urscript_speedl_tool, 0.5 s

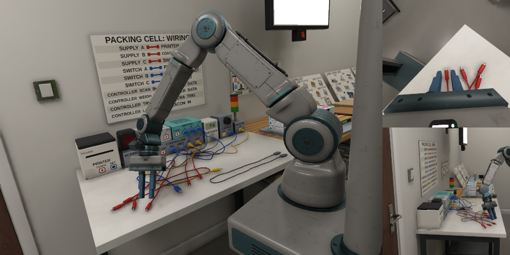R -180 367 639, -9 88 -46, -98 0 21, 22. Base. Camera 415, -3 25 97, 99 10 0

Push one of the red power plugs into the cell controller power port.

speedl(in_tool([-0.032, 0.000, 0.050, -0.01, -0.01, -0.01]), a=5)
rq_move(205)
set_base([0.000, 0.000, 0.000])
